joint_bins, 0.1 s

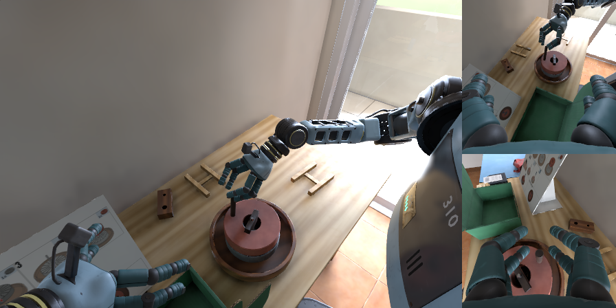R joints 2 48 -22 125 60 -46 72, 461 -109 220, 50 66 -56, 80 -60 0, 32, tips 19 -24 131, 19 24 131, -19 24 131, -19 -24 131. L joints 70 68 -64 101 128 -70 30, 478 177 373, 5 -79 -61, -100 -6 0, 112, tips 19 81 122, 19 -81 122, -19 -81 122, -19 81 122. Torso joints 770. Base. Camera 264 261 737, 34 -65 -68, -90 -43 -3

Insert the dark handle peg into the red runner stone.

128 128 128 128 128 127 128 74 128 128 128 128 128 128 128 128 128 128 128 128 128 128 128 128 128 128 128 255 128 128 128 128 128 128 128 128 128 128 128 128 128 128 128 128
